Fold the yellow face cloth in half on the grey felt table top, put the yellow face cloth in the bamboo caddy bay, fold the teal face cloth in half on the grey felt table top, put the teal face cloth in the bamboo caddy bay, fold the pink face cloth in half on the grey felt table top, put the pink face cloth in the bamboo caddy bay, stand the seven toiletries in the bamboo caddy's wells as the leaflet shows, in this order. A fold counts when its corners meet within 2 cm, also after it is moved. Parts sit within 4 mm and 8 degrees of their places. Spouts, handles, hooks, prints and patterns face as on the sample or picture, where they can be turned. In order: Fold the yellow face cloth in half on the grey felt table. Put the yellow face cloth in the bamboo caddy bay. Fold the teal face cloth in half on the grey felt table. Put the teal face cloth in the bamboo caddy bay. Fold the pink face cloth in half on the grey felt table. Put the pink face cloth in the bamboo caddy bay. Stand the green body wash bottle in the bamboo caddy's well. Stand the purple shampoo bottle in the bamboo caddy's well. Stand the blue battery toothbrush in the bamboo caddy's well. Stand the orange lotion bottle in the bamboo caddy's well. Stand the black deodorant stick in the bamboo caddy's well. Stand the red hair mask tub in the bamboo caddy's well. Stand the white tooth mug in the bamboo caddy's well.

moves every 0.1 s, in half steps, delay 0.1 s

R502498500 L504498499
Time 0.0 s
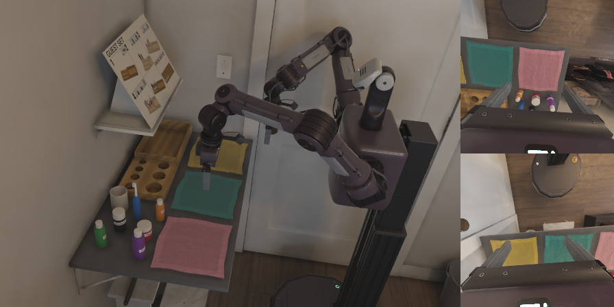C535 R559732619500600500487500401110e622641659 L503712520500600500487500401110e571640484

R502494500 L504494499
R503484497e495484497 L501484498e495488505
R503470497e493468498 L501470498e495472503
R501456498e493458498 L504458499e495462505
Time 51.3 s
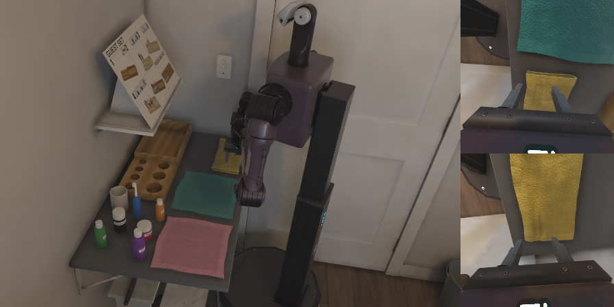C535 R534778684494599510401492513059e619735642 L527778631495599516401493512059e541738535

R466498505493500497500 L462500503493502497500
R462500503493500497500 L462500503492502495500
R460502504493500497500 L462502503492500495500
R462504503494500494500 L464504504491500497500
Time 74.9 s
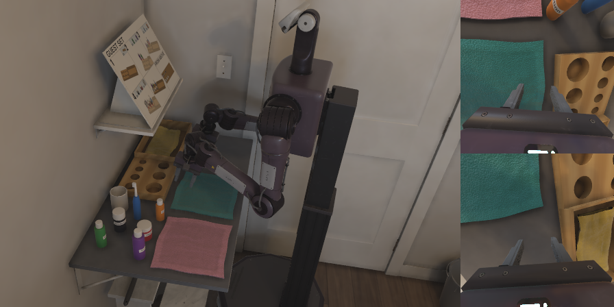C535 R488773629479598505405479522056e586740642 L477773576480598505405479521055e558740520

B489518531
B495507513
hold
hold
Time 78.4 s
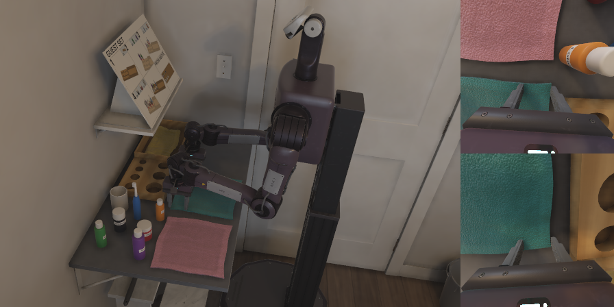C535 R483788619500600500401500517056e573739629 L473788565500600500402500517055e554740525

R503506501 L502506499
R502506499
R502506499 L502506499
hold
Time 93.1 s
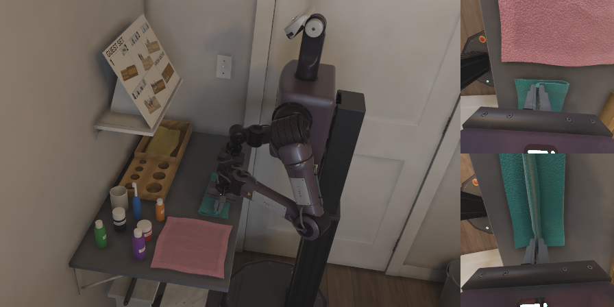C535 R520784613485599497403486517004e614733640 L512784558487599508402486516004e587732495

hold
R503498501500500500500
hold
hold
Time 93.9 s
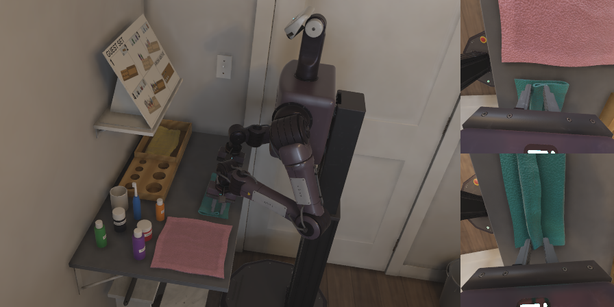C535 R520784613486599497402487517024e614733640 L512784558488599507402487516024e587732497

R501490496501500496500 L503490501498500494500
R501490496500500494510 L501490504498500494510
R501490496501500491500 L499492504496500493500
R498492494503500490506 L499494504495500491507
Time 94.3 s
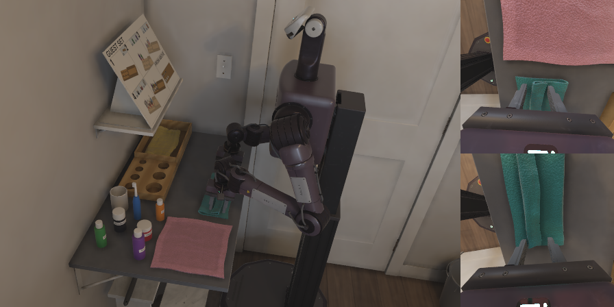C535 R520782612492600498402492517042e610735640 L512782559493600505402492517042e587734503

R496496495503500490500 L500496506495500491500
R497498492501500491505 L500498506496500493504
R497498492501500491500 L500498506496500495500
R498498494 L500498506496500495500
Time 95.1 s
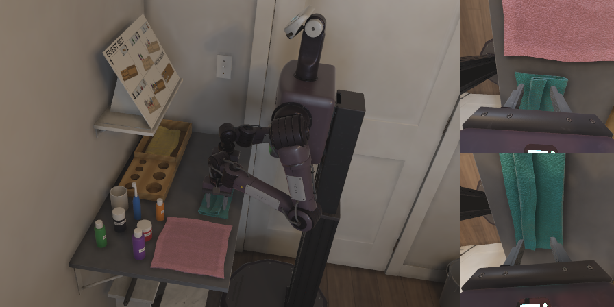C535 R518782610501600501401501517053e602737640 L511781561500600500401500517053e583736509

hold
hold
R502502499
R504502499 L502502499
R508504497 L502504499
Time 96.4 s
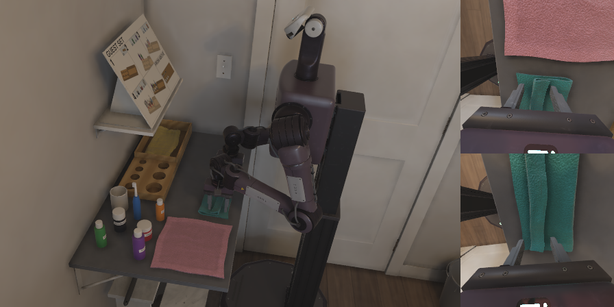C535 R524784609500600500402500517053e608735641 L513784561500600499402500517053e584736506

R514500497 L516498497
R512496498 L514494497
R512490498e509496501 L512490498
R510486499e510496503 L512488498
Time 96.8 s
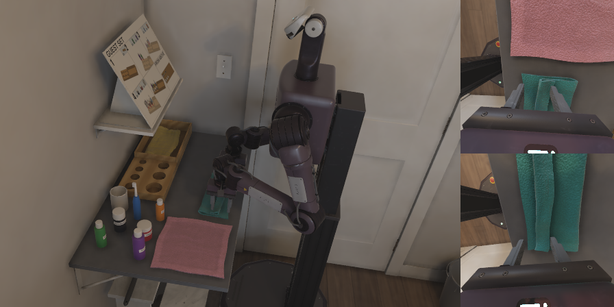C535 R526784609500600500401500517053e610734642 L516783561500600500402500517053e585735505

R510486499501500502500e506496506 L512488498
R511488496 L512490498501500502500
R511490496501500502500 L510490499
R512490498501500504500 L512490498501500504500
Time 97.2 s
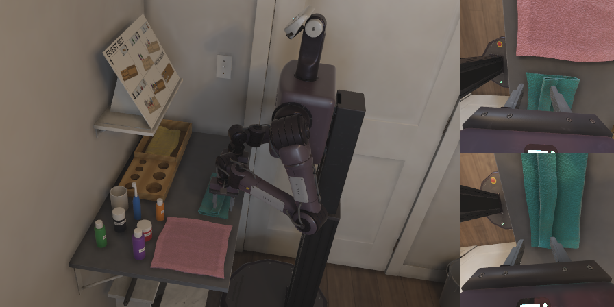C535 R528781608499600500401499517053e611733644 L518781560499600500402499517053e587734503

R512492498499500504500 L514492497501500504500
R514494497499500504500 L514494497501500504500
R516494497501500504500 L514496497499500504500
R516496497501500504500 L514498497499500504500
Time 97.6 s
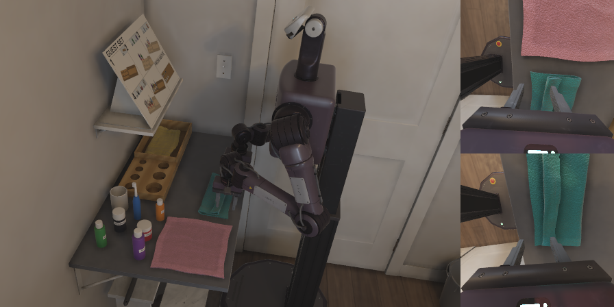C535 R531779608496600500402496517053e613731649 L521780560496600500402496517053e587732497

R514498497501500504500 L514498497501500504500
R516500497501500504500 L514498497501500504500
R516500497501500504500 L514500497501500504500
R514500497 L511500496
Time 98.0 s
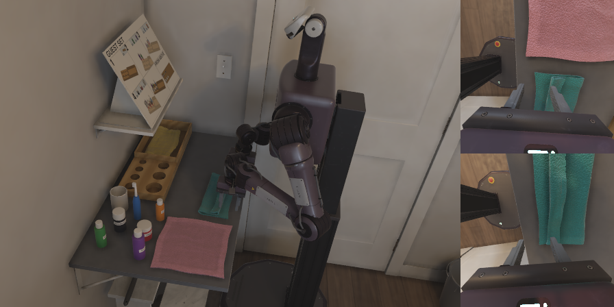C535 R534779607493600501402493517053e614729654 L523779560493600501402493517053e586730491

R510498499499500503500 L511500496501500502500
R510498499 L510500499
R508500497501500502500
R504500499
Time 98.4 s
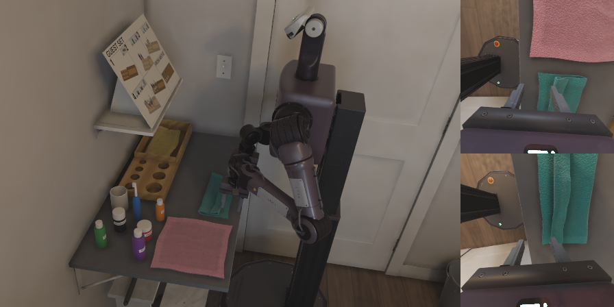C535 R536779607492600501402492517053e615727657 L525779559492600501402492517053e585729489

L502498499
hold
hold
R500500500 L499500498
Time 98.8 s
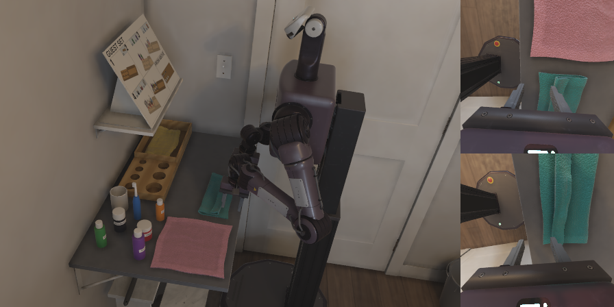C535 R536779607491600501402491517053e615727657 L525779559492600501402492517053e586729489

R496500501 L496500499
R492500501499500498500 L491500503
R490498501 L489500504
R487500500 L486500503
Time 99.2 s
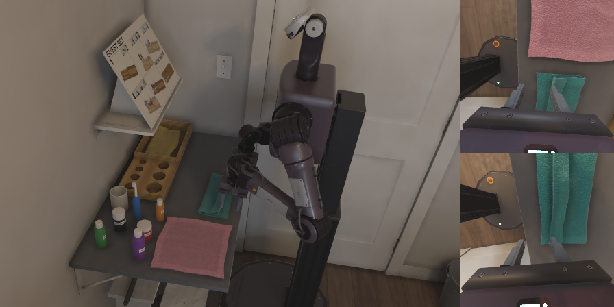C535 R534779608492600501402492517053e615729654 L523779559492600501402492517053e585730491

R485500501501500497500 L484498501499500498500
R486500503 L482498502
R486500503499498498500 L484500503499500498500
R486500503499498498500 L484502503499500498500
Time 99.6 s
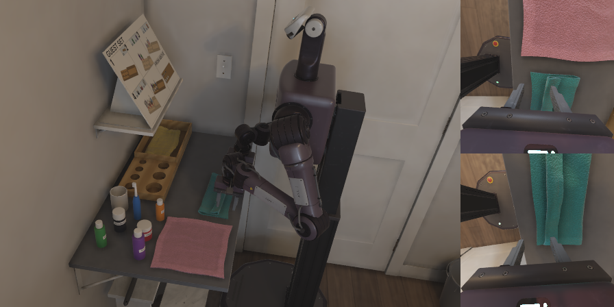C535 R531780608494600501402494517053e613731650 L519780560494600501402494517053e586732496

R486500503499500496500 L484500503501500497500
R486502503 L486500503501500497500
R485502501501500497500 L486502503499500496500
R485502501501500496500 L484504501499500496500
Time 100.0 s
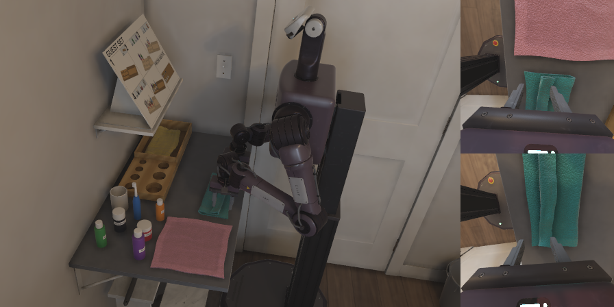C535 R527780609497600501401497517053e610733646 L516780561496600501402496517053e585734503

R486506503499500496500 L482506502499500496500
R488508502499500496500 L486508503499500496500
R492510501 L492510501
R496514499 L496514499
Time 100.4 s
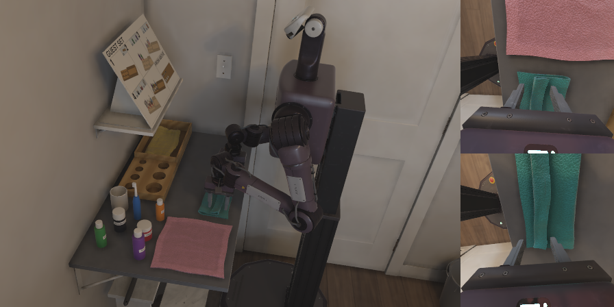C535 R524782609500600500401500517053e608735642 L512782561499600500401499517053e583736507

R503518501 L502518499500500500500
R506514500 L506514498
R508510499 L508508499
R514504497 L514504497
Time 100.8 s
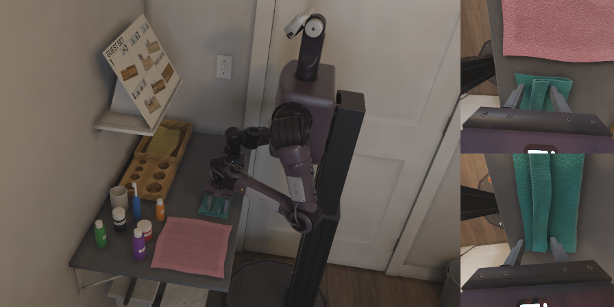C535 R525785609500600500401500517053e609735641 L512785561499600500402499517053e583736506

R518500496 L520500497
R516496497 L518496498
R512492498 L511492496
R508490497 L506492498
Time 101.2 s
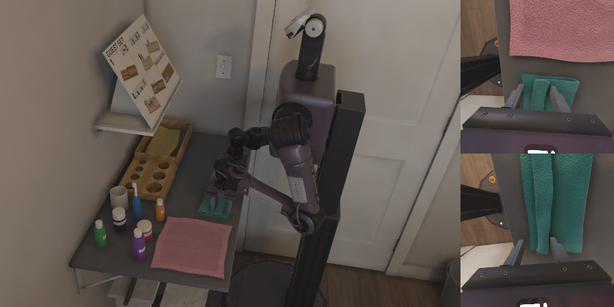C535 R528785609500600500401500517053e611734643 L516785561499600500402499517053e585735504

R504492499 L504492499
hold
hold
hold
R504498499 L504498501
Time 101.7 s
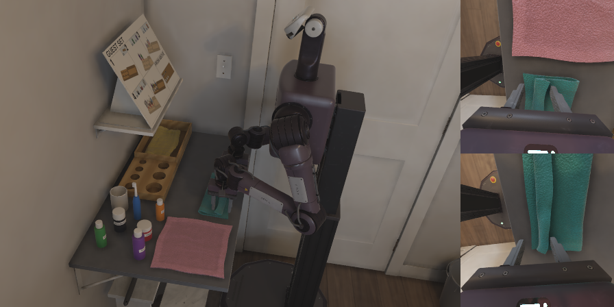C535 R528784608500600500401500517053e611734644 L516784561499600500401499517053e585734504

R504496499 L506498500
R504496499499502498500 L508498499
R504496501 L510496499499500498500
R506494500 L512494498
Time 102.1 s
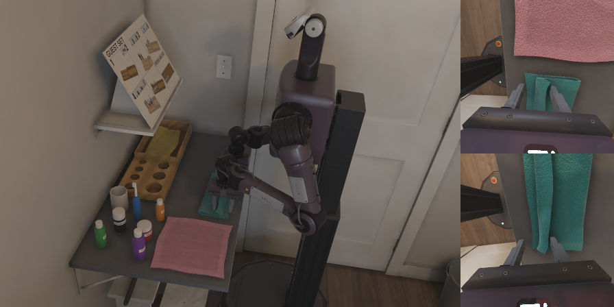C535 R529783608501600500402501517053e611734643 L517783561500600500402500517053e586734503

R508492499 L512494498
R508494497501500502500 L514494497501500502500
R508494497 L514492497
R509494497501500502500 L512492498501500502500
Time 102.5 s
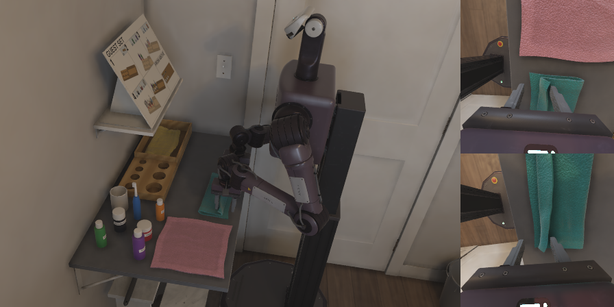C535 R530782608500600500402500517053e612733645 L520782560499600500401499517053e587733501

R510494499501500504500 L512494498501500504500
R510494499501500504500 L512494498501500504500
R512494498501500504500 L514496497501500504500
R511496496 L514496497
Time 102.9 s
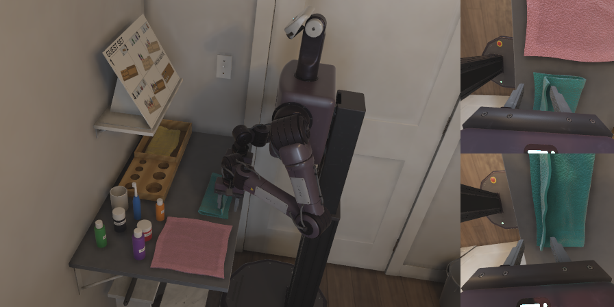C535 R532781608497600501402497517053e613731649 L522781560497600501402497517053e588732497

R514498497499500504500 L514496497501500504500
R514498497499500504500 L514498497
R514498497501500504500 L513500495499500504500
R512498498501500504500 L514500497
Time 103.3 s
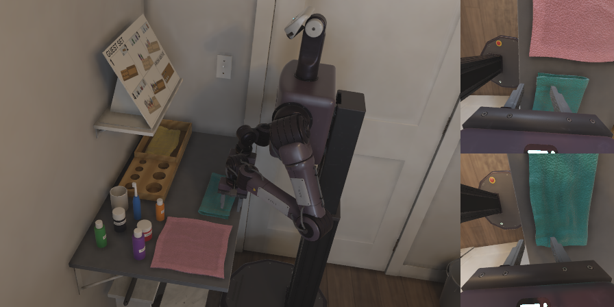C535 R534780607494600501402494518053e614729654 L525781559494600501402494517053e587730491

R512500498 L512498498501500504500
R511500496501500502500 L512498498
R509498497 L509500497
R508498499499500503500 L508500499501500502500
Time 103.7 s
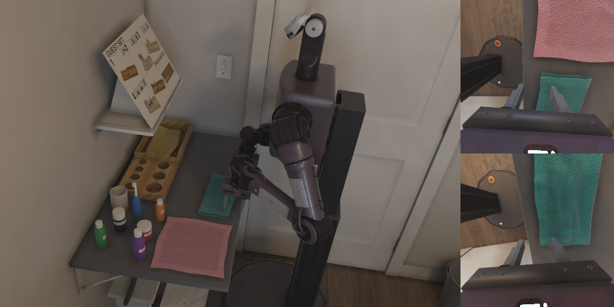C535 R536780607493600502402492517053e614728657 L527780559492600501402492517053e586728487

hold
R504500499
L502500499
hold
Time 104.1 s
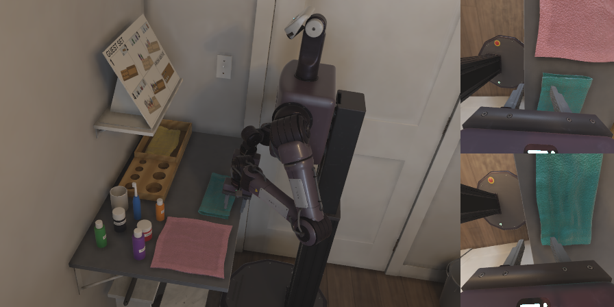C535 R537780607492600501402492517053e615727658 L528781559492600502402491517053e585728485

hold
R496498501 L496496499
R491496503502500499503 L489494499500500500503
R481494506 L482494502
R473492509500500500504 L473494503500500500505
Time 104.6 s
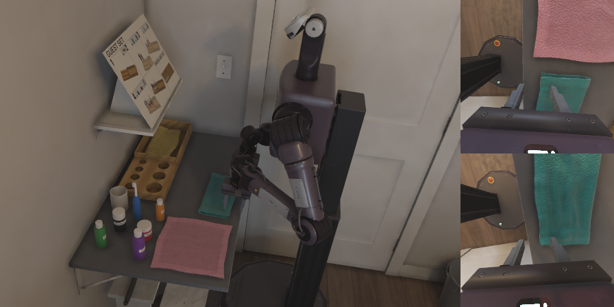C535 R536780607492600502402492517053e614728656 L526780559492600502402492517053e586729488

R470492510 L467492503
R468494511 L465492501499500498506
R464496512501498497500 L463494502
R462498513 L463498502499500498500
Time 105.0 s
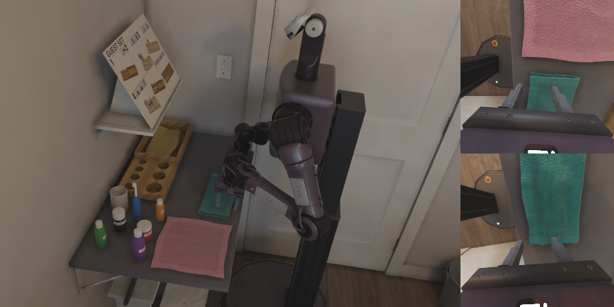C535 R528779610493600502402493517057e611732649 L518778559493600502402493517059e586733498

R461500511499500498500 L461500503499500496500
R461502511499500496500 L461502503499500496500
R464502512499500496500 L463504504499500496500
R465504510501500496500 L465504503499500496500
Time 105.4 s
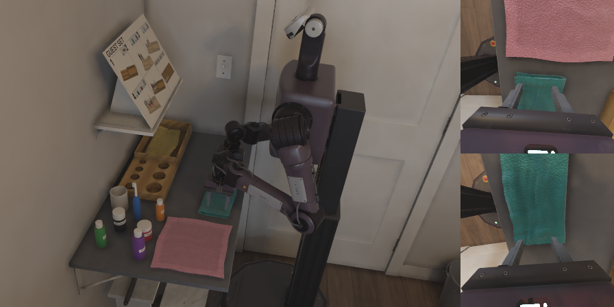C535 R519779613496600501401496517057e605736641 L509779560496600501402496517059e583736508

R469508508501500496500 L467506503499500496500
R473510507 L472512503499500496500
R478516503499500498500 L480516503
R484520503 L485518501500500500500
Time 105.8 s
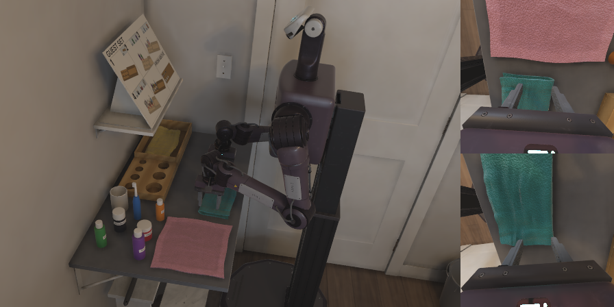C535 R512781614499600501401499516057e599738637 L502781561499600500401499517059e578738514

R492516501499500498500 L492518501
R496512501 L496512501500500500500
R498506501 L500506500
hold
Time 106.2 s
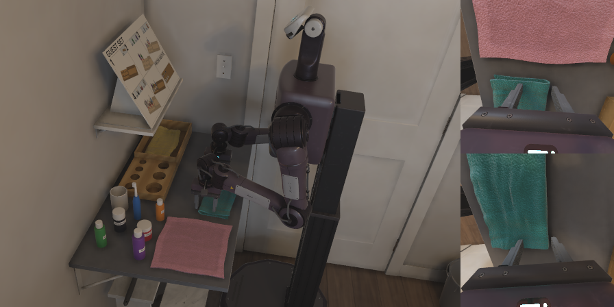C535 R510785615500600500401500517057e597739635 L500785561500600500401500517059e576738514

L502500499
hold
R502500499
R502502499 L502500499
R502504499 L502502499
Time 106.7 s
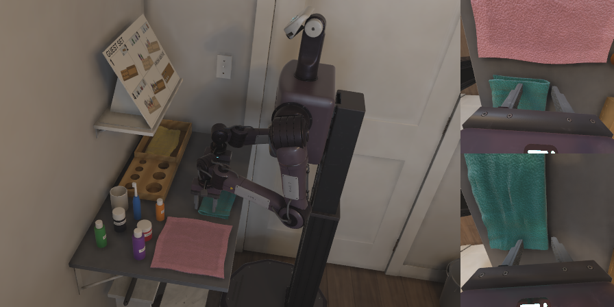C535 R510785615500600501401500517057e597739635 L500785561499600500401499517059e576738514

R502506499 L502504499
R502506499 L502504499
R502504499 L502504499
R502504499
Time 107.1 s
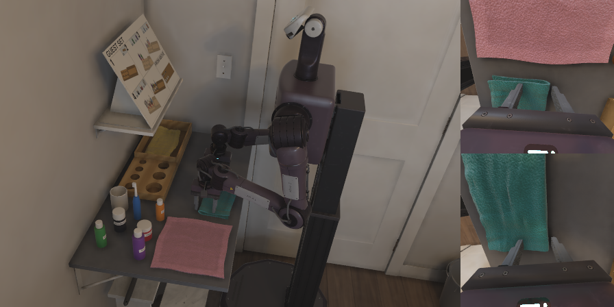C535 R510787615500600500401500517057e597739635 L500786561500600500401500517059e576738514

R502506499 L502502499
R502506499 L502504499
R502504499
R502504499
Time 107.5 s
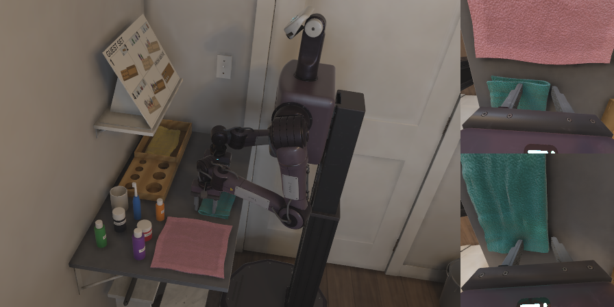C535 R510788615500600500401500517057e597739635 L500787561500600500401500517059e576738513

R502504499500500500503 L502502499
R502504499500500500503 L502504499
R502504499501500502503
L502502499
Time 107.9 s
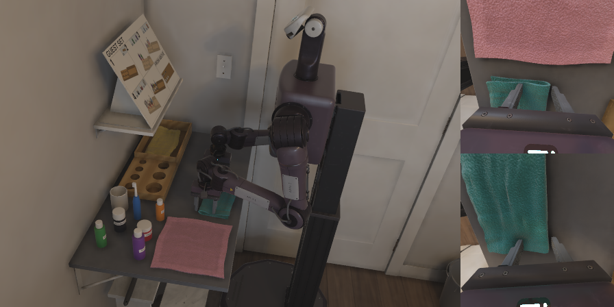C535 R510788615500600501401500517060e597739635 L500787561500600500401500517059e576738513

L502504499
L502504499500500500500
hold
hold
hold
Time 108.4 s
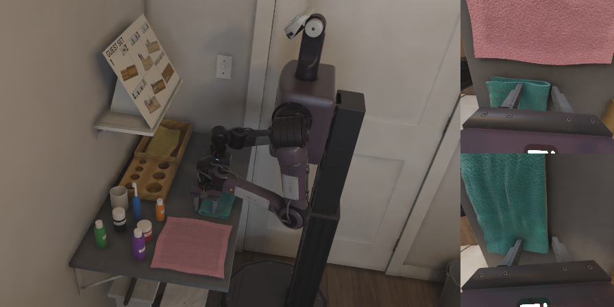C535 R510788615500600501401500517060e597739635 L500787561500600500401500517059e576738514

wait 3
R504506499 L502504499
hold
R504504499500500500494 L502504499500500500495
hold
hold
L502506499
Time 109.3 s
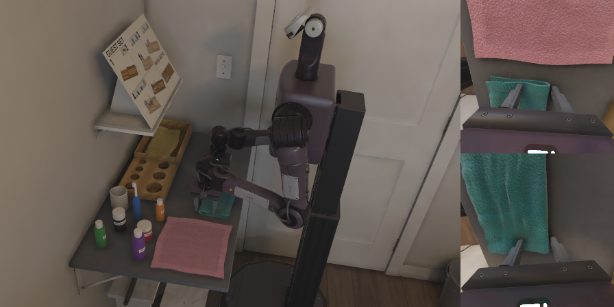C535 R510788615501600500401500517054e597739635 L500787561500600500401501517059e576739514

R500506500
L502504499
hold
hold
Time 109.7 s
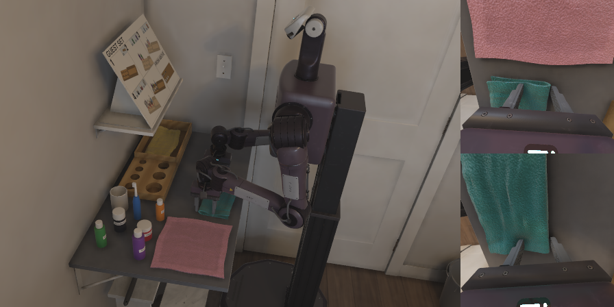C535 R510788615501600500401501517054e597739635 L500788561501600500401501517054e576739514

R502506499501500502496 L500506500501500502495
R504506499 L503504501
R506506498501500502491 L504504501501500502495
R508506499 L506504500
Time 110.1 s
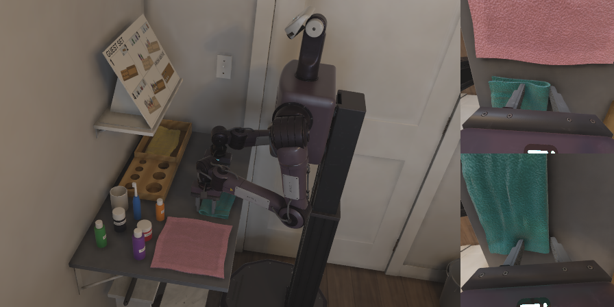C535 R510788615500600501401500517054e598739635 L501788561501600500401501517045e576738514

R510506499500500500486 L508504499501500502495
R506504498
R504506499501502502495 L506506498501500502495
R506504500 L508506499
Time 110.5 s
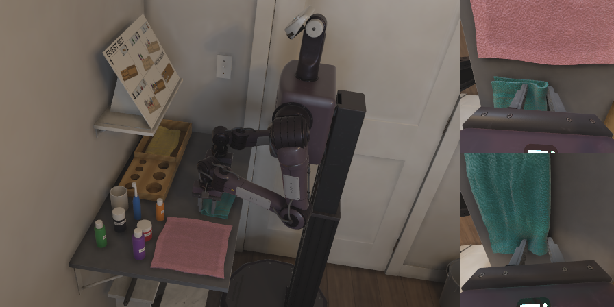C535 R512788614501600501401501517035e599738635 L502788561500600500402500517035e577738513

R506504500501500502495 L508506497501500502495
R508506499 L509504497
R508506497501500502495 L508504497498500501495
R510506499 L510506499
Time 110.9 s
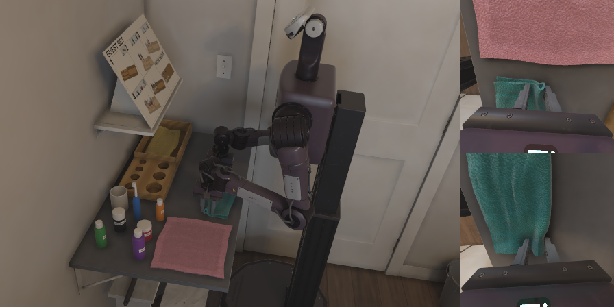C535 R513788614500600501401500517025e600738636 L503787561500600500402500517024e578738512

R508506499500500500495 L508506499500500500495
R510504499500500500500 L510504499
R508506499501500502495 L508506497500500500495
R510506499 L510506499
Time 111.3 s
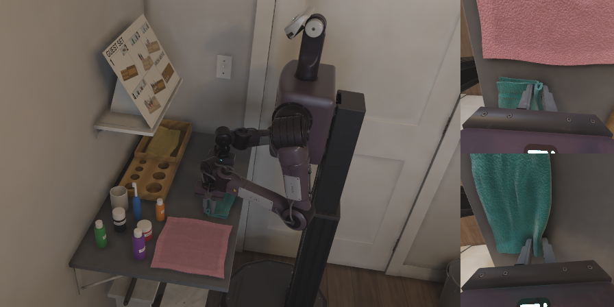C535 R514788614500600501401500517016e601738637 L504787561500600500402500517015e579738511

R508506499500500500492 L510506499500500500493
R510506499499500498492 L510504499500500500493
R510506499500500500495 L509504497500500500495
R512506498 L509506497500500500495
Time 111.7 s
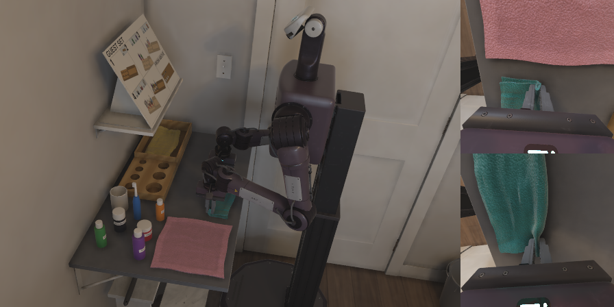C535 R515788614499600500402499517008e602737637 L505787561500600500401500517008e580737511

L509506497
hold
hold
L508504497
hold
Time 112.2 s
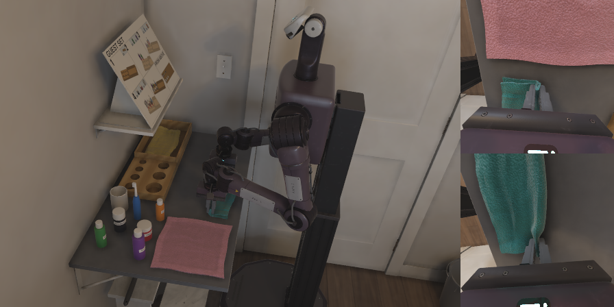C535 R515788614499600500402499517008e603737637 L506787561500600500401500517008e580737510

hold
hold
R508500499 L506500498500500500500
R508494497502498499500 L506494498501498502500
R506486498503496503500 L506484498501498504500
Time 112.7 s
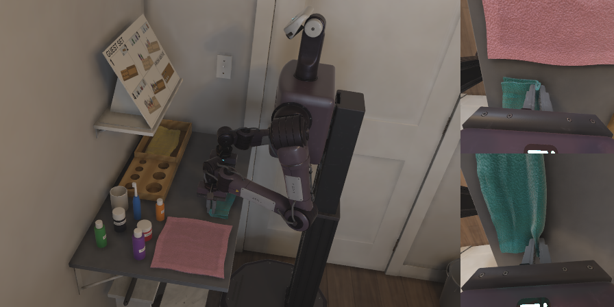C535 R516787614499600501401499517007e603737638 L506787560499600501401499517007e581737510

R503476501503496508500 L504476499503496508500
R500468500501494510500 L501468502504494511500
R498464501505492513500 L499464503505492513500
R495462504506492517500 L495464504508492516500
